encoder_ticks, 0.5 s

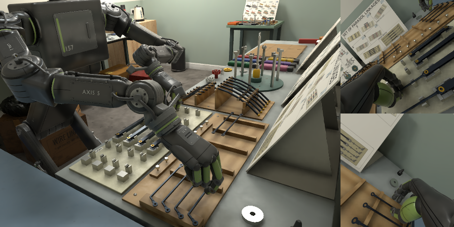R joints 73 23 -72 45 54 -48 26, 732 -232 46, 8 0 -100, 100 1 8, 17, tips 15 31 125, 24 63 126, 6 62 126, -10 40 66, -22 39 60. L joints 48 36 -71 125 17 -92 75, 432 96 26, 8 0 -100, -100 -1 -8, 0, tips 15 -38 124, 24 -53 125, 7 -53 125, -10 -42 56, -22 -41 51. Torso joints 366. Base. Camera 934 -618 420, -52 74 -43, 83 56 -6
2877,2314,1234,2557,2662,1506,2345,17,15,31,125,24,63,126,6,62,126,-10,40,66,-22,39,60,2595,2462,1238,3474,2243,1000,2903,0,15,-38,124,24,-53,125,7,-53,125,-10,-42,56,-22,-41,51,366,0,0,2048

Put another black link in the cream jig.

2878,2313,1234,2557,2662,1506,2345,17,15,31,125,24,63,125,6,62,126,-10,40,65,-21,39,60,2596,2444,1235,3467,2237,988,2906,0,14,-37,124,24,-53,125,7,-53,125,-10,-42,56,-21,-40,51,366,0,0,2048
